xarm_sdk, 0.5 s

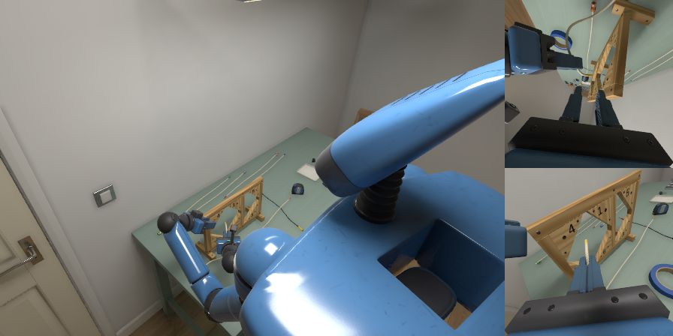R 563 52 216, 84 -36 -41, -40 -91 -4, 5. L 590 115 299, 20 -76 -61, 95 30 -6, 27. Base. Camera -192 452 1215, 66 -45 -60, -54 -84 4
right.set_servo_cartesian([563.1, 51.6, 216.4, -174.6, -65.9, -28.8])
right.set_gripper_position(43)
left.set_servo_cartesian([590.1, 114.9, 298.9, -174.1, 51.9, 112.4])
left.set_gripper_position(248)
base.move(0.0, 0.0, 0.0)

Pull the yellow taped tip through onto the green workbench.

right.set_servo_cartesian([563.0, 51.5, 216.6, -174.6, -65.9, -28.8])
right.set_gripper_position(4)
left.set_servo_cartesian([589.8, 114.6, 298.5, -174.0, 51.9, 112.6])
base.move(0.0, -0.1, 0.0)
